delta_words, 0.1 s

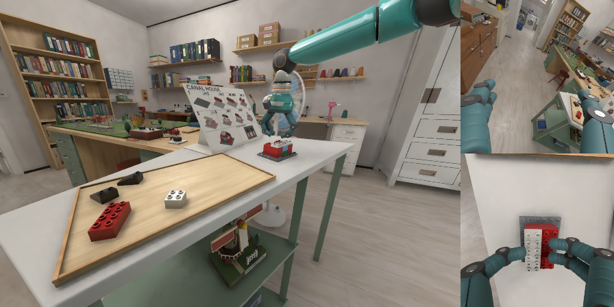R 167 124 543, 1 100 6, -68 -4 73, 30, tips 0 -24 129, 12 24 130, -12 23 130. L -332 -178 -350, -66 37 65, 54 -37 76, 126, tips 0 75 145, 12 -74 147, -12 -74 147. Base. Head -45 19. Camera 202, 0 33 95, 100 0 0

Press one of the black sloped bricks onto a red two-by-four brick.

R left 41 up 7 near 25 tipaway 9 ccw 8 open 1t500500500i500500500m500500500 L right 0 B500500500
